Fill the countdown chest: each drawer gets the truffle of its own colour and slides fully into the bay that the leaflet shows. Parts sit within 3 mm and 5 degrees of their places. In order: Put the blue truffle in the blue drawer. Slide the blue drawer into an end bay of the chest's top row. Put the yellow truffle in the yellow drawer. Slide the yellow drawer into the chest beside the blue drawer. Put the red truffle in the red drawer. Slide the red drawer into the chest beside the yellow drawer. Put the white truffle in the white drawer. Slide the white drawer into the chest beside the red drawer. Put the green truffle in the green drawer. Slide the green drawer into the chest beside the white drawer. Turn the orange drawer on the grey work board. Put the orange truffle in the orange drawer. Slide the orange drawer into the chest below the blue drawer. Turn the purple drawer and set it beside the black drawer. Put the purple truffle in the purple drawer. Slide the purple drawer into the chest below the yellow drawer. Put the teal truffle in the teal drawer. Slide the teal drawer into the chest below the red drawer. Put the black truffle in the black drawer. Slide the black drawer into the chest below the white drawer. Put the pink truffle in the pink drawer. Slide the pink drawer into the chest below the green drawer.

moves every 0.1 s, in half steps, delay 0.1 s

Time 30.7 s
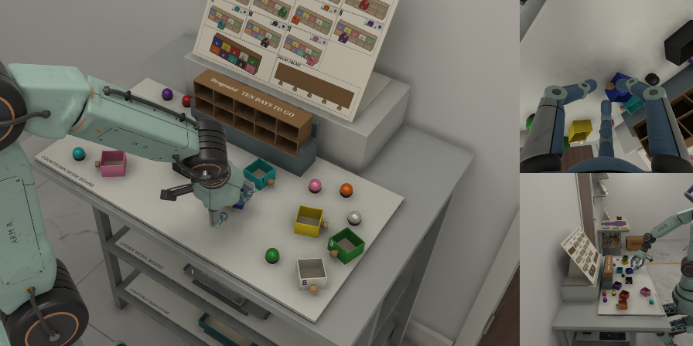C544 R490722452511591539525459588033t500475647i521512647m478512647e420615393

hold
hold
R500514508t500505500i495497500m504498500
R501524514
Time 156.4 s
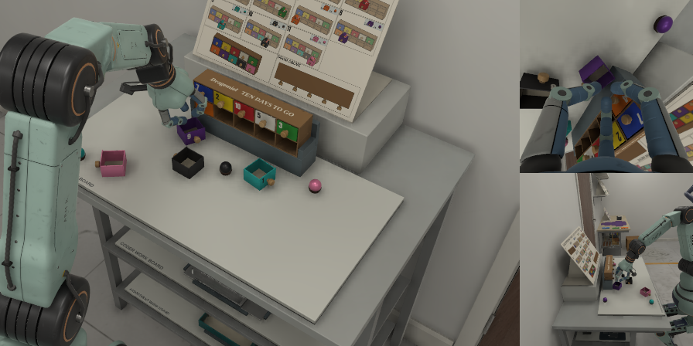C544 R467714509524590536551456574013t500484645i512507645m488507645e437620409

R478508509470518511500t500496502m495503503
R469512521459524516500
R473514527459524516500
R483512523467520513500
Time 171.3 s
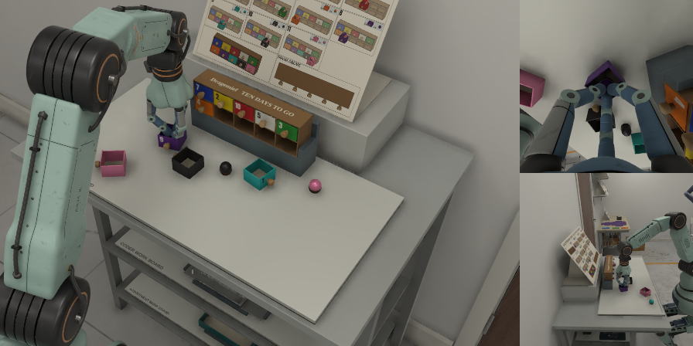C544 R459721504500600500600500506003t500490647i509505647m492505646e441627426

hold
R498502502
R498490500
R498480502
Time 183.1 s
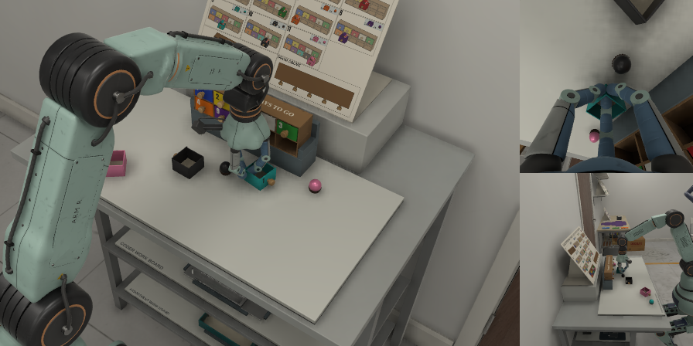C544 R499724478500600500547500588003t500490647i508504648m491505647e448625417

Rt500505497i493496495m507496495
Rt500508495i489494492m511494493
Rt500509495i488493492m511493493
Ri489494493m511494493
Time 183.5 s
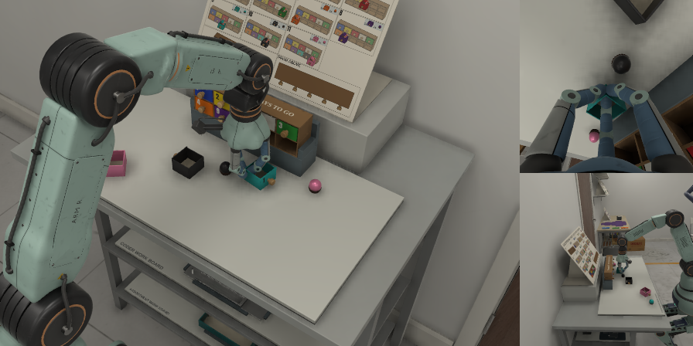C544 R499724478500600500547500588001t500492647i507504647m492504647e448625417

hold
R500494500
R500488500
R500474500
R500462500500504500500
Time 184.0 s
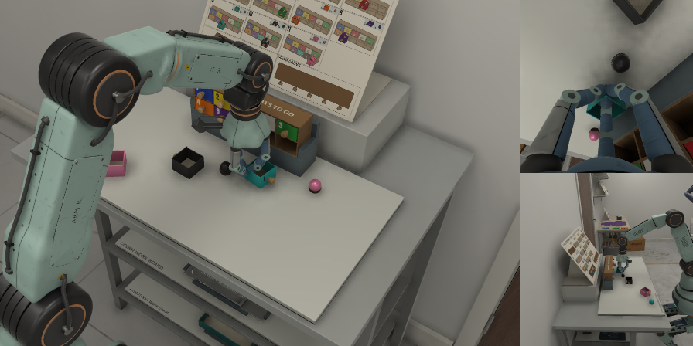C544 R499724478500600500547500588000t500492646i507503647m492504646e448625417

R502456502500516500500
R504460502500528502500
R506492502500534502500
R506526504500532500500
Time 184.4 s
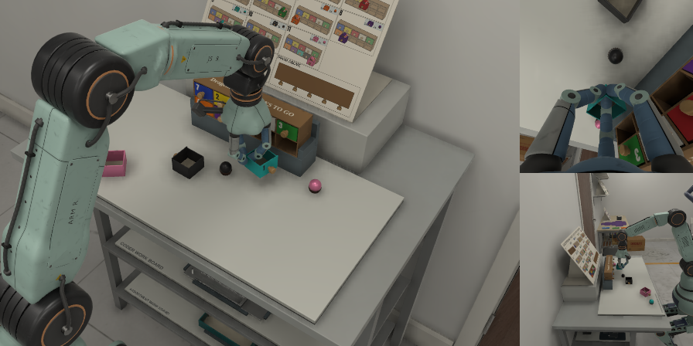C544 R499714479500600500557500582000t500492646i507503647m492504646e446624415

R504542504500522500500
R502542502
R500532500
R500522500
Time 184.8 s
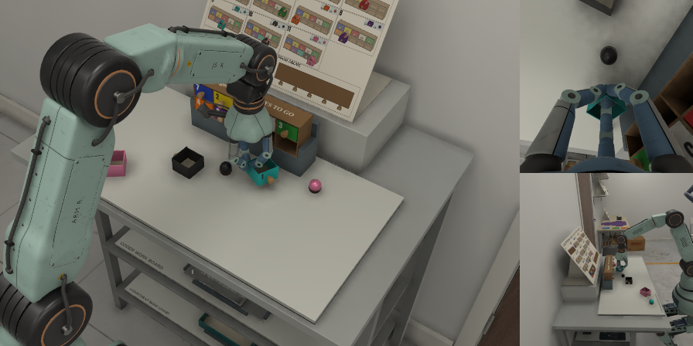C544 R500720479500600500570500572000t500492646i507503647m492504646e449625418

R500510500
hold
hold
Rt500504498i494497497m505497497
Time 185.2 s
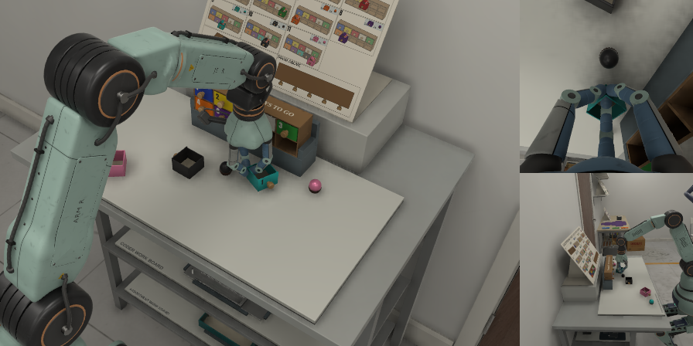C544 R500724479500600500570500572000t500492646i507503647m492504646e449626418

Rt500499500i499500500m501500500
Rt500498500i502501500m498501500
Rt500496500i504502500m497502500
Rt500490499i510506499m491505499
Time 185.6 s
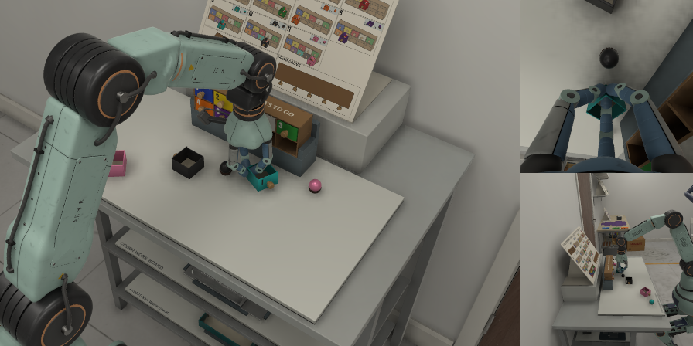C544 R500724479500600500570500572003t500490647i508504647m491505647e449626418

Rt500484500i515509499m484509499
Ri512507500m488507500
hold
Rm498501501
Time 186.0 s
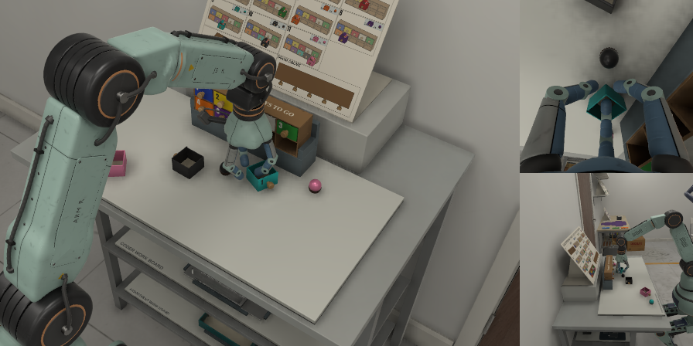C544 R500724479500600500570500572031t500476646i520511646m479512646e449626418

hold
R500498500
hold
R500488500
R500474500
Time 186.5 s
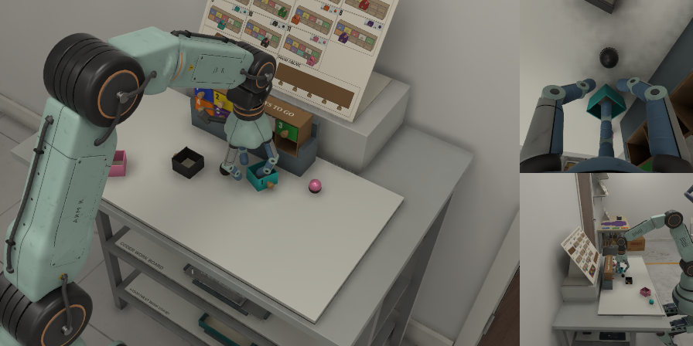C544 R500724479500600500570500572036t500474646i522513646m477513647e449626418

R492470502
R478476503
R448482508500498500500
R411488512500496500500
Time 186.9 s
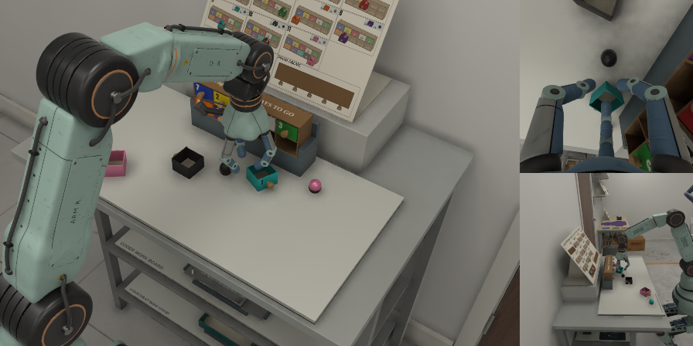C544 R498719480500600500570500572036t500474646i522513646m477513647e447624416

R387492515500494500500
R375496517500492500500
R371500519500492502500
R369500519500492502500
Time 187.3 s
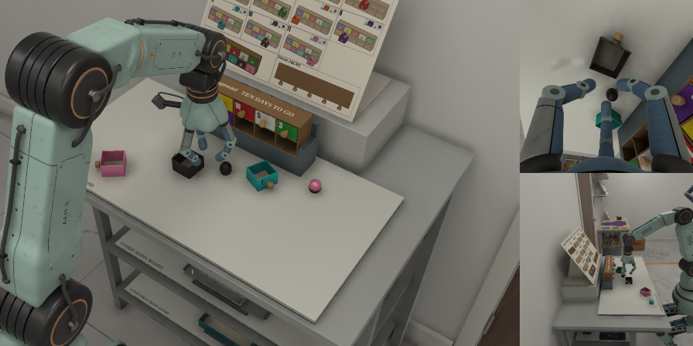C544 R479717482501600500567499574036t500474646i522513646m477513647e439620410

R369500519500494502500
R369500519500494504500
R369500519500492504500
R369502519500492504500
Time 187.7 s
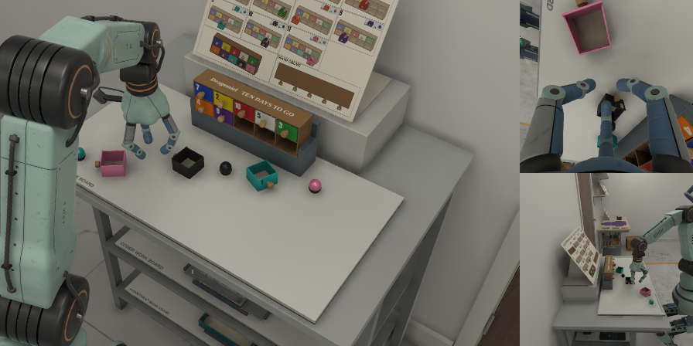C544 R447717486501600500563499578036t500474646i522513646m477513647e436619407

R373504519500494502500
R379506519502494502500
R399512516502494504500
R434518509500496504500
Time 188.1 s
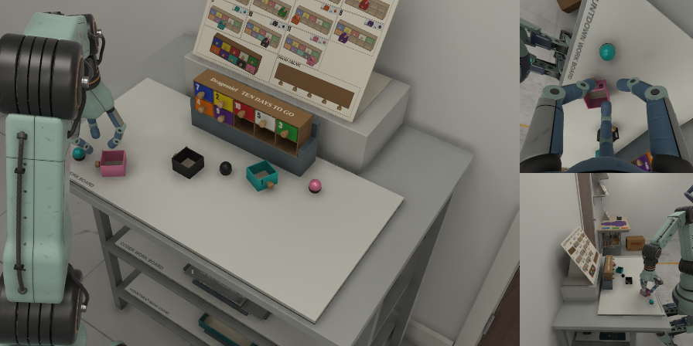C544 R420717490501600500559499581036t500474646i522513646m477513647e434620411

R468516505
R488506502
hold
hold
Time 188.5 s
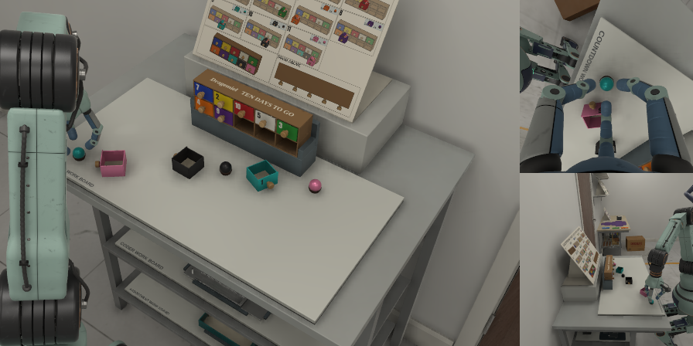C544 R410720491500600500557500582036t500474646i522513646m477513647e432621415

hold
hold
R500520502t500505500i496498500m505497500
R502536502
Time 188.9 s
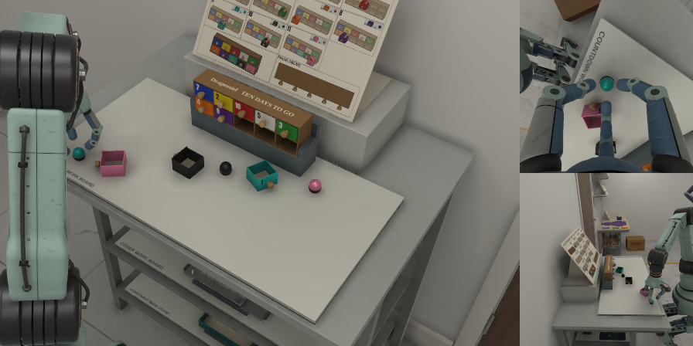C544 R410720491500600500557500582036t500474646i522513646m477513647e432621415

R502532502t500505500i496498500m505497500
R500516502t500505500i496498500m505497500
R500508500t500505500i496498500m505497500
Rt500505500i496498500m505497500
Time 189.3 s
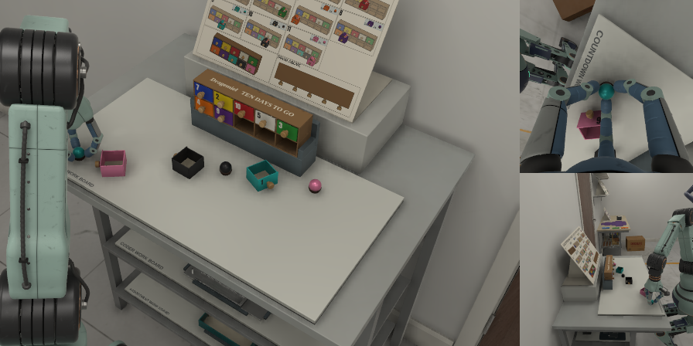C544 R410726491500600500557500582024t500480647i518510647m483510647e432622418

Rt500501499i498499499m503498498
Rt500504498i493496497m507496496
Rt500508496i489494494m511494494
Rt500509496i489494494m512494494
hold
Ri490494495
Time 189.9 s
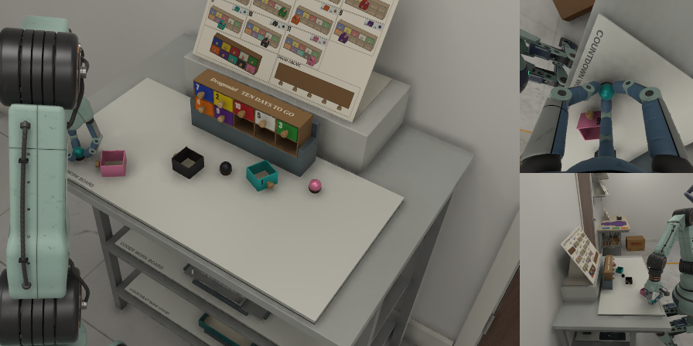C544 R410726491500600500557500582021t500482646i516510646m484509647e432622418

R500498500t500507497m511494495
R502484500t500506497i492495496m509495495
R508470498t500506498m509495496
R528456495500498500500t500505498i493496497m508496496
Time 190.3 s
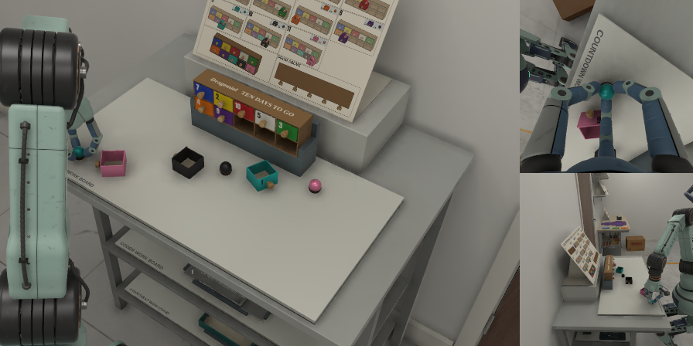C544 R411726491500600500557500582021t500482646i516510646m484509647e432621417

R554448492m507496497
R585458487500498500500i494497497m507497497
R607474484500496498500t500505498
R615488483500496498500
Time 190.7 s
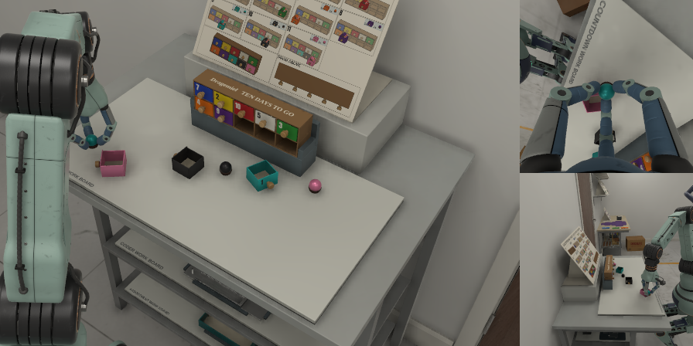C544 R422715490499600500556500583021t500481646i517509646m484509647e434619410

R615496481498496498500m506497497
R617500481498496498500
R621500483500496498500
R619500483500496498500
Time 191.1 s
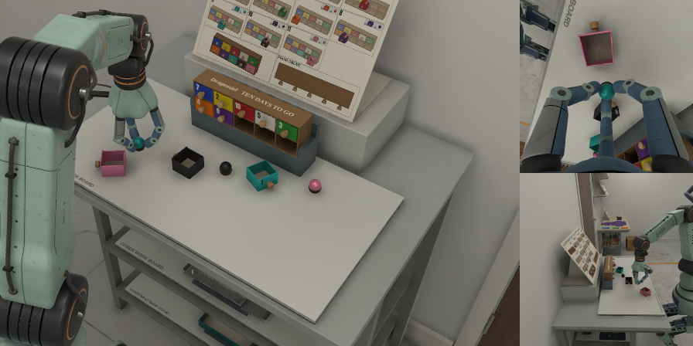C544 R447714486499600500553501585021t500481646i517510646m484509647e436619406

R619502481498496496500
R619502481498496496500
R617502483500496498500
R619502483500496498500
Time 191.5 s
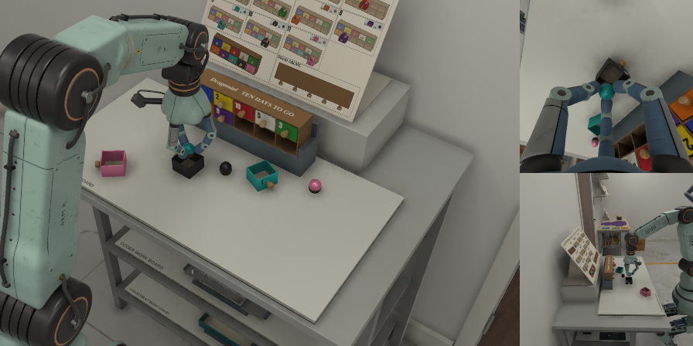C544 R473714482499600500551501586021t500481646i517510646m484509647e439620409

R619504483
R611512482498496496500
R597518484
R564524491500498498500
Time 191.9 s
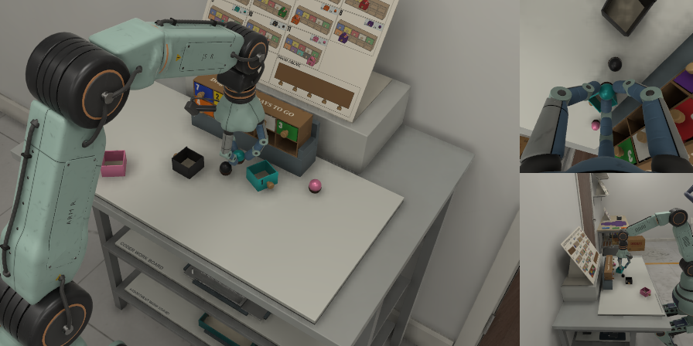C544 R498714479499600500548500588021t500481646i517510646m484509647e446623415

R534524495
R514516499
hold
hold
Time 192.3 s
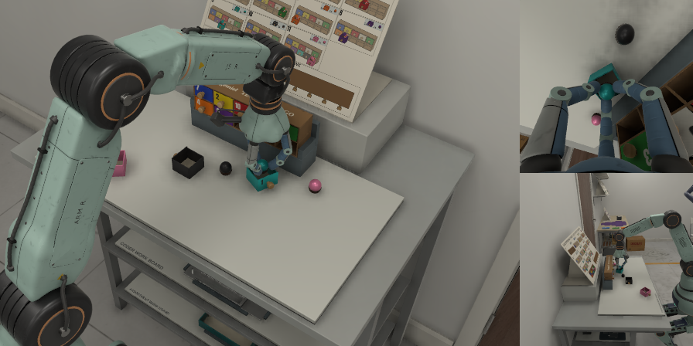C544 R508719477499600500547500588021t500481646i517510646m484509647e451626418

hold
hold
R500504498t500508497i491494496m509494496
R500506496t500509496i490494495m510494495
R500504496
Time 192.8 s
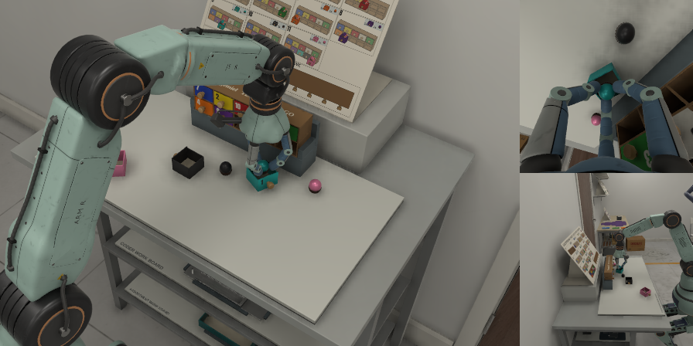C544 R508719477500600500547500588021t500482646i517510646m484509647e451626418

hold
Ri490494495m511494495
hold
Rt500506497i492495496m508495496
Rt500502499i497498499m503498499
Rt500499500i501501500m499501500
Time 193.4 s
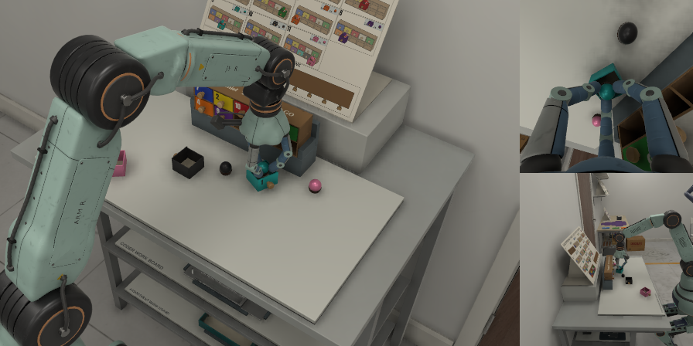C544 R508720477500600500547500588020t500482646i517510646m485509646e451626418

Rt500497500i503502500m497502500
hold
hold
Rt500499500m498501500
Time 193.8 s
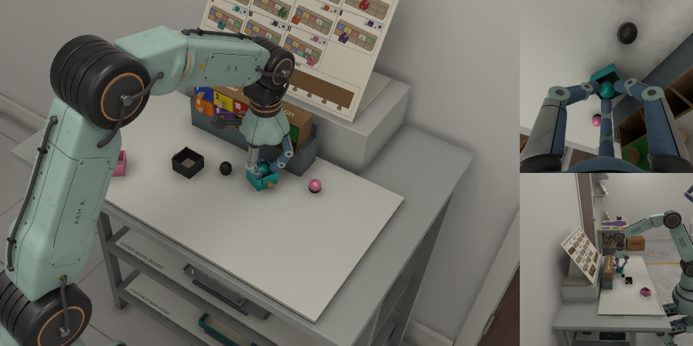C544 R508720477500600500547500588026t500479646i519511646m482510647e451626418

Rt500499500
hold
Rt500499500
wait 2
R500496500t500504500i497498500m504498500
R500490500
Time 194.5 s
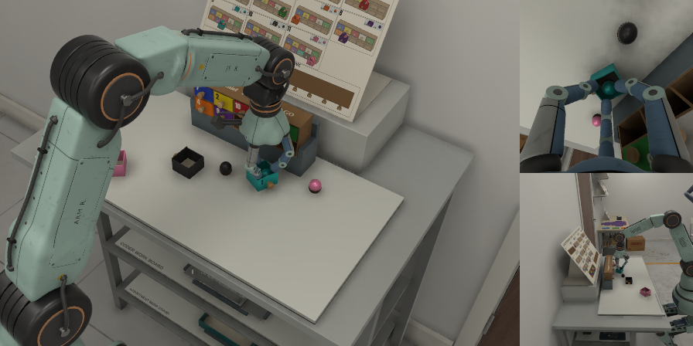C544 R508720477500600500547500588029t500477646i520511646m480511647e451626418

R502486502t500504500i497498500m505497500
R504486504t500504501i496498501m505497500
R506496504t500504501m505497500
R506504504t500505500i496498500m505497500
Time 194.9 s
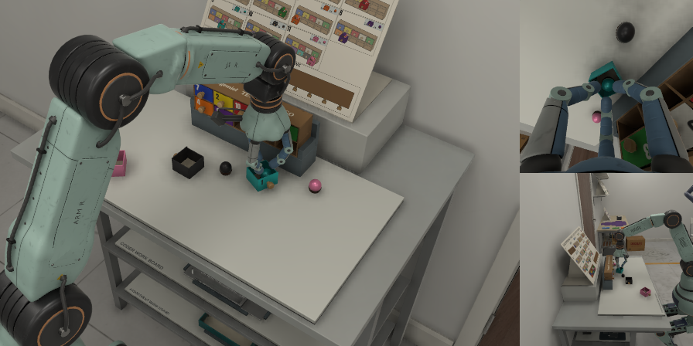C544 R508717477500600500547500588020t500482646i517509646m485509647e451626418

R504510504t500506500i495497500m505497500
R502510502i495497500
R500508500t500501499i498499499m502499499
Rt500505498i494496497m506496497
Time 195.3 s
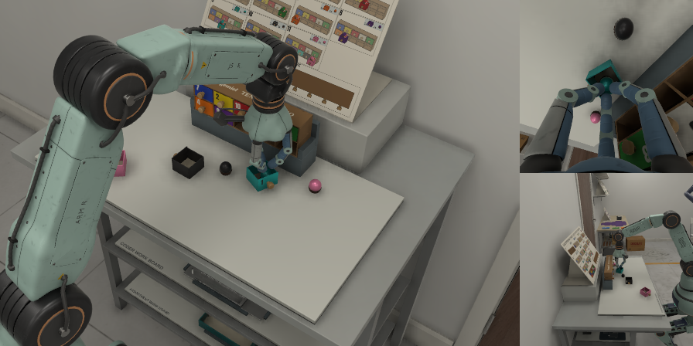C544 R509719478500600500547500588007t500489647i512507647m491505647e452627419

Rt500501500i498499500m500500499
Rm499501501
Rm498501501
hold
hold
